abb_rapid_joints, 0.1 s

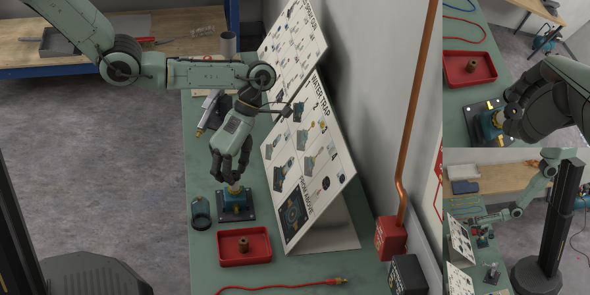R joints 10 28 57 -26 -112 133, 537 -183 121, 0 0 -100, -84 -54 0, 30, tips 19 30 149, 31 79 150, 7 79 149, -14 51 67. Torso joints 825. Camera 261 -1350 1226, 16 75 -65, 97 -23 -3
MoveAbsJ [10.3,27.6,57.4,-26.3,-111.6,132.9], vmax, fine, tool0;
g_MoveTo 29.7;
Set_thumb [19.0,30.3,148.7];
Set_index [30.7,78.8,149.6];
Set_middle [7.5,79.4,149.3];
Set_ring [-13.8,51.2,67.2];
Set_torso [824.9];

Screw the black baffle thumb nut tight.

MoveAbsJ [9.5,25.7,60.6,-28.5,-110.5,127.7], vmax, fine, tool0;
g_MoveTo 35.4;
Set_thumb [18.0,27.3,148.1];
Set_index [30.7,82.3,149.6];
Set_middle [7.5,84.0,149.3];
Set_ring [-13.8,51.2,67.1];
